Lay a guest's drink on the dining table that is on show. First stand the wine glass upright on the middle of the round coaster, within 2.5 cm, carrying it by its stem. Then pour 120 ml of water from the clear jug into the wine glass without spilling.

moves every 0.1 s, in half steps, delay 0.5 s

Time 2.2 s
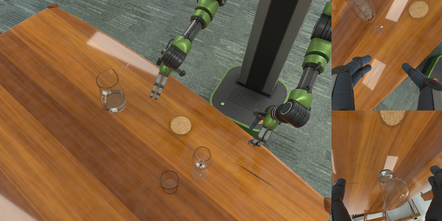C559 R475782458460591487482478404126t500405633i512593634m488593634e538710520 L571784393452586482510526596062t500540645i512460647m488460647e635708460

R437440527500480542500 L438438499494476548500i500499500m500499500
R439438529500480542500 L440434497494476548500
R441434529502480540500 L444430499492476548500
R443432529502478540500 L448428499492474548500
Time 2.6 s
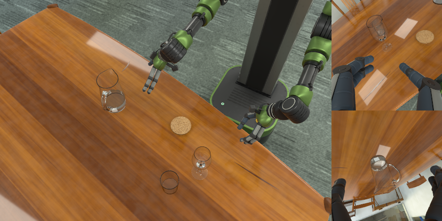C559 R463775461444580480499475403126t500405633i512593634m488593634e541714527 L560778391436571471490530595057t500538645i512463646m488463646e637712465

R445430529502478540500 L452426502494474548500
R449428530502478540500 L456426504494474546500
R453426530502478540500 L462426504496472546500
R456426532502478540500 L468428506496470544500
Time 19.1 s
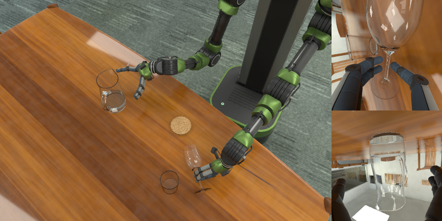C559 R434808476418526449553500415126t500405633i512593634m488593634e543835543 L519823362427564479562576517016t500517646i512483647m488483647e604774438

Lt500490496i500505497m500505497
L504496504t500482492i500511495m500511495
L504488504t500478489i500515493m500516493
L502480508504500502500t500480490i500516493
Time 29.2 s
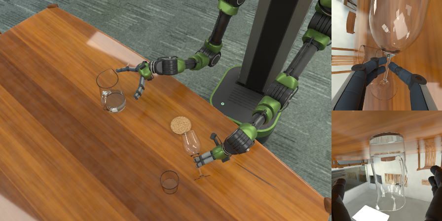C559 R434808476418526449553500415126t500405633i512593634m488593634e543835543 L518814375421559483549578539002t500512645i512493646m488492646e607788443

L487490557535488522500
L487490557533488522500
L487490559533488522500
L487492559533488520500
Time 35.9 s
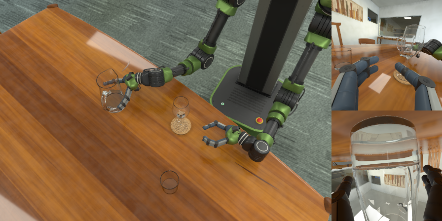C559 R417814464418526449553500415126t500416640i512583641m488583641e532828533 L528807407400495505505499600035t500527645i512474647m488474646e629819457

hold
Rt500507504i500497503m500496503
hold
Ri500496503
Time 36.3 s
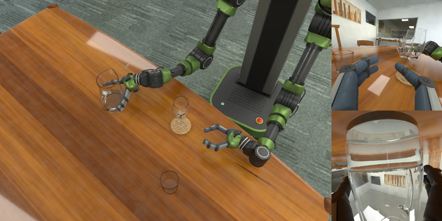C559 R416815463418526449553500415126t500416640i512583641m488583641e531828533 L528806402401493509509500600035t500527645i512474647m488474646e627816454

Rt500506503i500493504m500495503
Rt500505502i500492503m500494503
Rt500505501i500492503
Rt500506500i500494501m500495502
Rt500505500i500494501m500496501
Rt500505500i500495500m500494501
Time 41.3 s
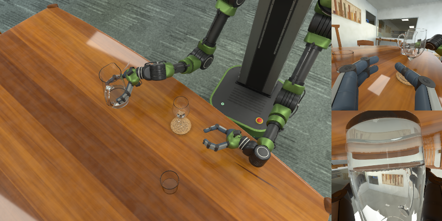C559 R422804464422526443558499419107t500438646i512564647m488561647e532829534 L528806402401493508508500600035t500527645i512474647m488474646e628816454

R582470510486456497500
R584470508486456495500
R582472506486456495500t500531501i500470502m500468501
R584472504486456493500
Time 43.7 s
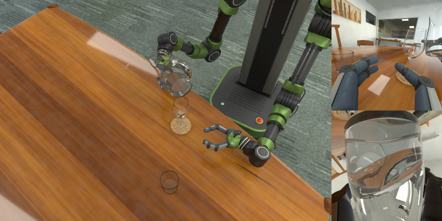C559 R496784464544493410583465543107t500437646i512563647m488560647e544837553 L528806402401493508508500600035t500527645i512474647m488474646e627816454

R563478489501460480500
R563480487503460478500
R561480487503460478500
R559480485505460478500
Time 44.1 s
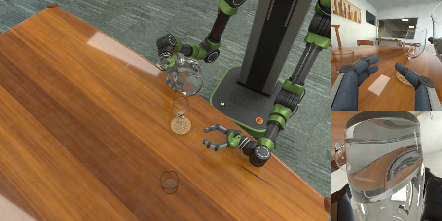C559 R507781463562486423568459561107t500437645i512563647m488559647e542837551 L528806402401493508508500600035t500527645i512474647m488474646e627816454

R555480487507462478500i500473502m500471500
R551482486509462476500
R547484486509464476500
R541486486511464477500
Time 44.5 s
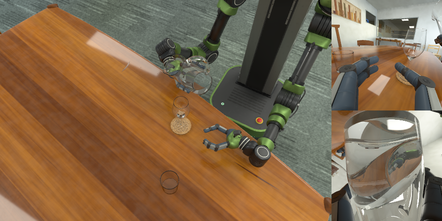C559 R517779461575478437548452574107t500437645i512563647m488559647e540835547 L528806402401493508508500600035t500527645i512474647m488474646e627816454

R537486486513466477500
R531488485513468477500
R523490487515472477500
R517492489513476481500
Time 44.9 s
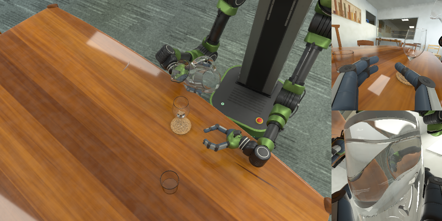C559 R526776459583470454525446580107t500436645i512562647m488559647e538834543 L528806402401493508508500600035t500527645i512474647m488474646e627816454

R510494492513480483500
R506496494511484488500
R504496496508488490500
hold
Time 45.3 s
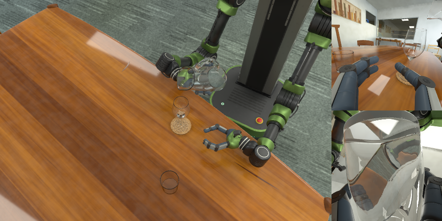C559 R531775457586462466504440580107t500436645i512562647m488559647e537832539 L528806402401493508508500600035t500527645i512474647m488474646e627816454

R502494500504496498500
hold
hold
R504494502
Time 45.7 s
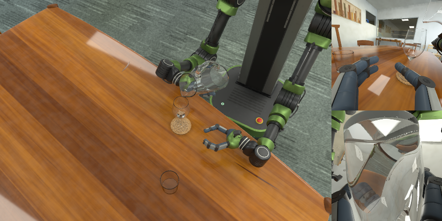C559 R533775455585453475485434574107t500436645i512562647m488558647e537831536 L528806402401493508508500600035t500527645i512474647m488474646e627816454

hold
hold
hold
R504494502
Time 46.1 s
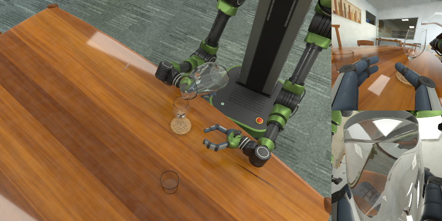C559 R533775455585452477481433572107t500436645i512562647m488558647e536830535 L528806402401493508508500600035t500527645i512474647m488474646e628816454

R504496502
hold
hold
hold
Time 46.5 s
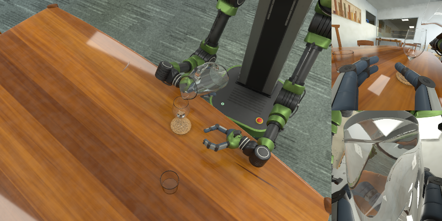C559 R533775455585452477481433571107t500436645i512562647m488558647e536830535 L528806402401493508508500600035t500527645i512474647m488474646e628816454

hold
R504486502504500496500
R504478502508500492500
R504472502511500488500
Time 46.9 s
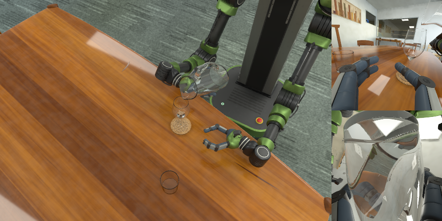C559 R533775455585452477481433571107t500436645i512562647m488558647e536831535 L528806402401493508508500600035t500527645i512474647m488474646e627816454

R504468502511500486500
R504470502511502486500
R504470500511502486500
R504474500511500488500
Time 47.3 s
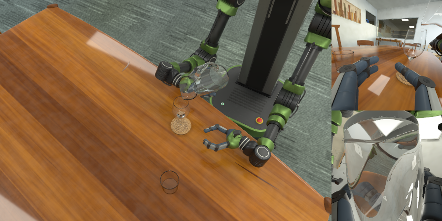C559 R533775455584452477481432571107t500436645i512562647m488558647e536831535 L528806402401493508508500600035t500527645i512474647m488474646e627816454

R504476500508500490500
R504478502506500492500
R504480502504500494500
R504484502504500496500
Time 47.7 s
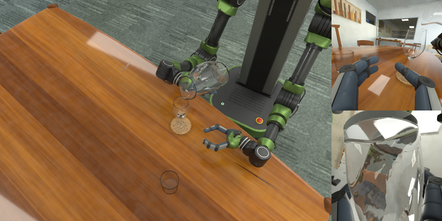C559 R533772455581447474476430567107t500436645i512562647m488558647e536831535 L528806402401493508508500600035t500527645i512474647m488474646e627816454

hold
hold
hold
hold
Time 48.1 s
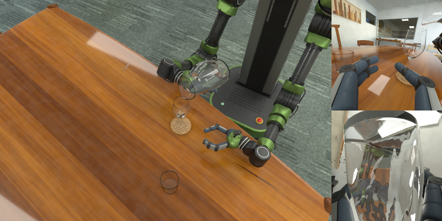C559 R533769455577444471472428564107t500436645i512562647m488558647e537831536 L528806402401493508508500600035t500527645i512474647m488474646e627816454

hold
hold
hold
R504490500500500500500
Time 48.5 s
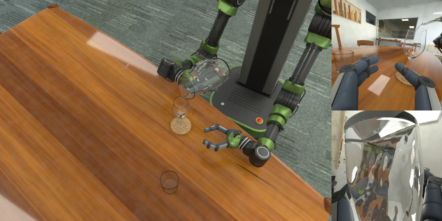C559 R533768455576443470471428563107t500436645i512562647m488558647e537831536 L528806402401493508508500600035t500527645i512474647m488474646e627816454

R502488500502500498500
R502486500504500496500
R502486500504500496500
hold
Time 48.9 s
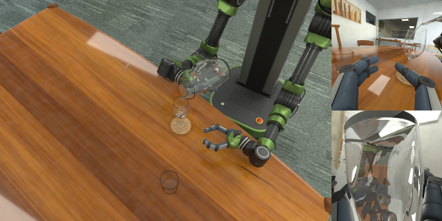C559 R533768455576443470470428563107t500436645i512562647m488558647e537831536 L528806402401493508508500600035t500527645i512474647m488474646e627816454

hold
hold
R504492502
hold
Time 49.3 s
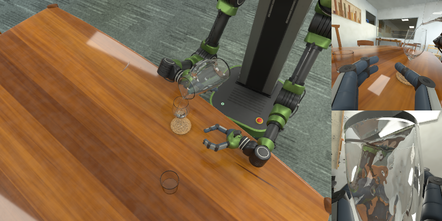C559 R532767455575442469470428562107t500436645i512562647m488558647e537831536 L528806402401493508508500600035t500527645i512474647m488474646e627816454

hold
hold
hold
R504492500
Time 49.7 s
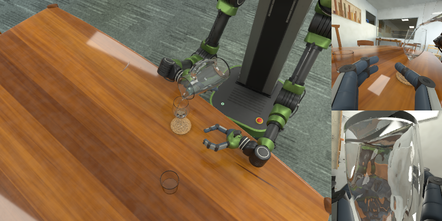C559 R532766454574441469469427561107t500436645i512562647m488558647e537831536 L528806402401493508508500600035t500527645i512474647m488474646e627816454

R504490500502500500500
R504488500502500498500
hold
hold
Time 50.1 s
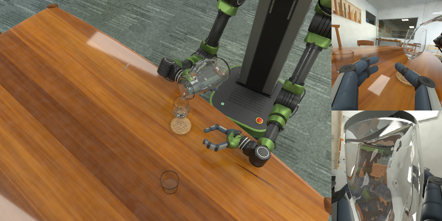C559 R532766455574441469469427561107t500436645i512562647m488558647e537831536 L528806402401493508508500600035t500527645i512474647m488474646e627816454

hold
hold
hold
R504490500502500500500
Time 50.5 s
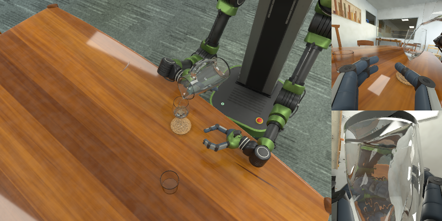C559 R532766454574441468468427561107t500436645i512562647m488558647e537831536 L528806402401493508508500600035t500527645i512474647m488474646e627816454

hold
hold
hold
R502492502500500500500
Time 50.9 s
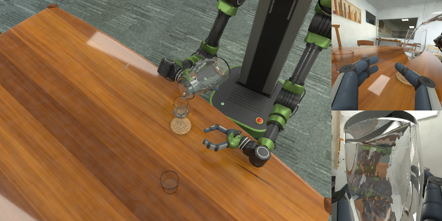C559 R532766454574440468468427560107t500436645i512562647m488558647e537831536 L528806402401493508508500600035t500527645i512474647m488474646e627816454

hold
Rt500535502i500475502m500473501
hold
hold
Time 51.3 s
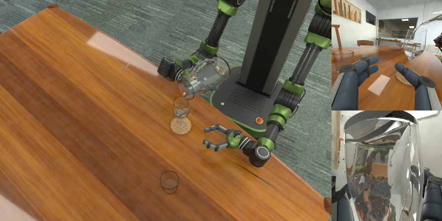C559 R532765454573440468467427560107t500436645i512562647m488558647e537831535 L528806402401493508508500600035t500527645i512474647m488474646e627816454

hold
hold
hold
hold
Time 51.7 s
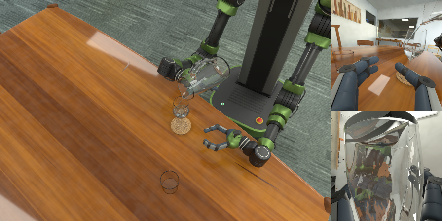C559 R532765454573440468467427560107t500436645i512562647m488558647e537831536 L528806402401493508508500600035t500527645i512474647m488474646e627816454

hold
hold
hold
hold
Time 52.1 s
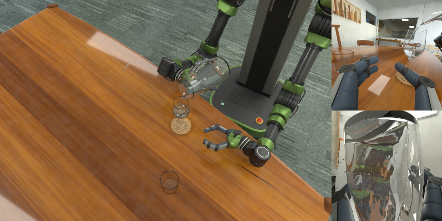C559 R532765454573440468467427560107t500436645i512562647m488558647e537831536 L528806402401493508508500600035t500527645i512474647m488474646e627816454

hold
hold
hold
hold
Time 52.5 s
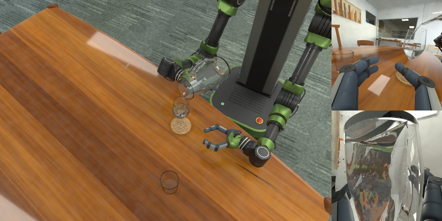C559 R532765454573440468467427560107t500436645i512562647m488558647e537831536 L528806402401493508508500600035t500527645i512474647m488474646e627816454

hold
hold
hold
hold
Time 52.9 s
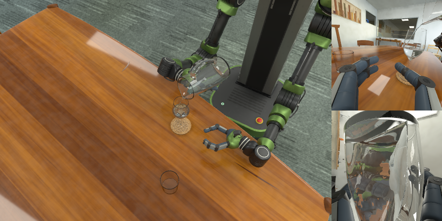C559 R532765454573440468467427560107t500436645i512562647m488558647e537831536 L528806402401493508508500600035t500527645i512474647m488474646e627816454

hold
hold
hold
hold
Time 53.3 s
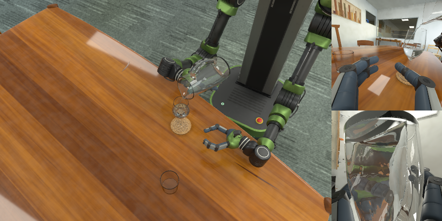C559 R532765454573440468467427560107t500436645i512562647m488558647e537831536 L528806402401493508508500600035t500527645i512474647m488474646e627816454

R504492500502500500500
hold
hold
hold
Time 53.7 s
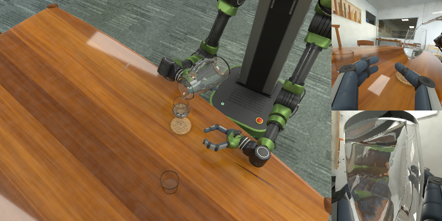C559 R532765454573440468467427560107t500436645i512562647m488558647e537831536 L528806402401493508508500600035t500527645i512474647m488474646e627816454

hold
hold
hold
hold
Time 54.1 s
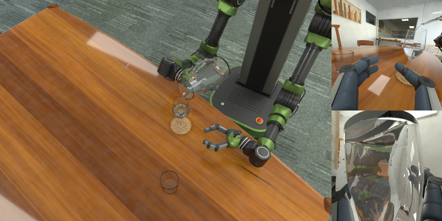C559 R532765454573440467467427560107t500436645i512562647m488558647e537831535 L528806402401493508508500600035t500527645i512474647m488474646e627816454

hold
R504494502
R506498502496500504500
R506506504494500508500
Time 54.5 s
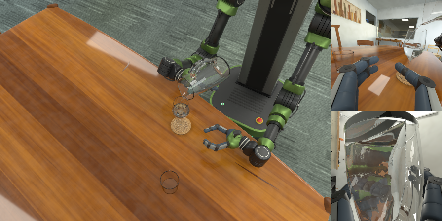C559 R532765454573440467467427559107t500436645i512562647m488558647e537831535 L528806402401493508508500600035t500527645i512474647m488474646e627816454

R508512504489500514500
R508518504487500515500
R508520504487500517500
R508520504487500517500
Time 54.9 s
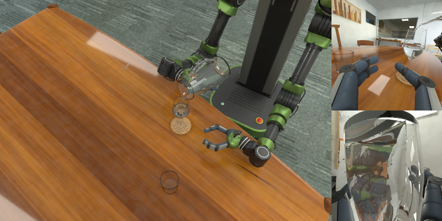C559 R532765454573440467467427559107t500436645i512562647m488558647e537831535 L528806402401493508508500600035t500527645i512474647m488474646e627816454

R506520504487500517500
R506516504489500516500
hold
R504502502496500506500
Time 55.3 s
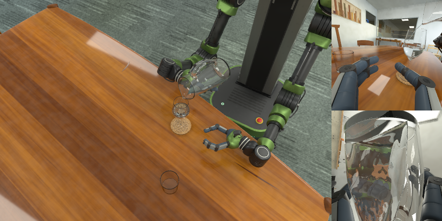C559 R532767455576442470470428563107t500436645i512562647m488558647e537831536 L528806402401493508508500600035t500527645i512474647m488474646e627816454

hold
hold
hold
hold
